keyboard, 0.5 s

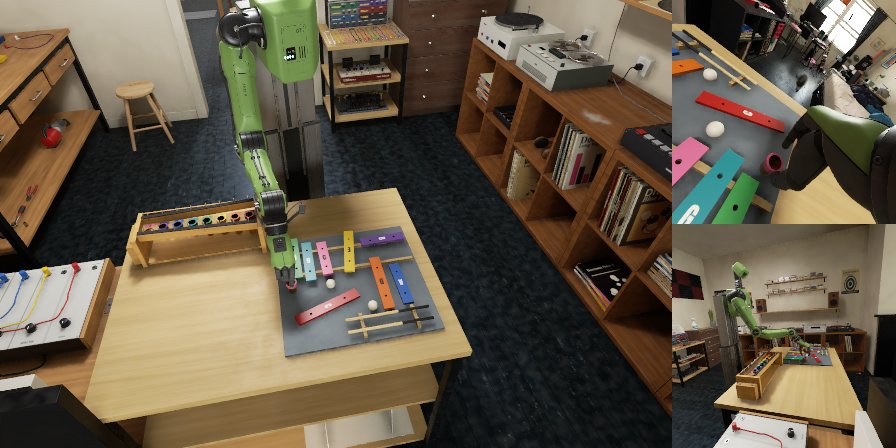R -164 905 768, 0 100 0, 20 0 -98, 25, tips 15 19 124, 15 74 126, 6 44 74, -10 40 66. Base. Camera 981, -2 68 74, 100 3 0

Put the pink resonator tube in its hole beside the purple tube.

> f23 q1
